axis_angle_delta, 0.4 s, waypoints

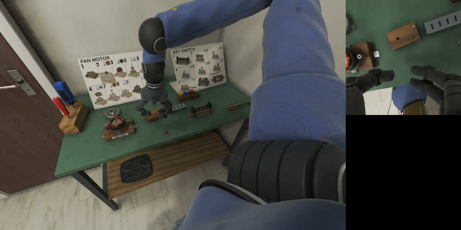R 554 -288 114, 15 -1 -99, -55 -83 -8, 31, tips 0 -30 158, 15 24 160, -15 24 160. Base. Camera 120 -57 570, 57 -45 -69, -62 -79 0

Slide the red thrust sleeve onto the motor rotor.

position: -4.5 -2.4 -6.4; rotation: 0.05 1.00 -0.01 7.9; gripper: 2.4; thumb: 0.0 0.5 0.0; index: 0.0 -0.1 0.0; middle: 0.0 -0.1 0.0
base: 0.0 0.0 0.0
